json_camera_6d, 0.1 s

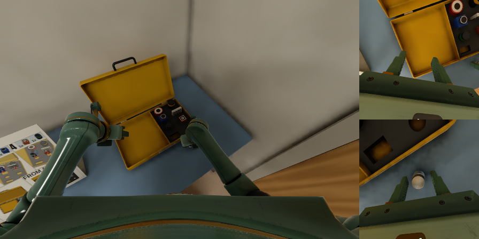R 58 128 694, -4 41 91, 97 -22 14, 52. L -251 61 551, 0 17 99, 100 0 1, 59. Base. Head 0 56. Camera 676, 0 -56 -83
{"right": {"position": [0.058, 0.128, 0.694], "rotation": [-0.257, -0.884, 0.391, 0.966, -0.219, 0.140], "gripper": 0.052}, "left": {"position": [-0.251, 0.061, 0.551], "rotation": [-0.004, -0.986, 0.166, 1.000, -0.003, 0.005], "gripper": 0.059}, "base": [0.000, 0.000, 0.000], "head": [0.001, 0.976]}

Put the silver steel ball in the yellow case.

{"right": {"position": [0.058, 0.128, 0.694], "rotation": [-0.256, -0.884, 0.390, 0.966, -0.218, 0.140], "gripper": 0.012}, "left": {"position": [-0.251, 0.061, 0.551], "rotation": [-0.004, -0.986, 0.166, 1.000, -0.003, 0.005], "gripper": 0.059}, "base": [0.000, 0.000, 0.000], "head": [0.001, 0.976]}
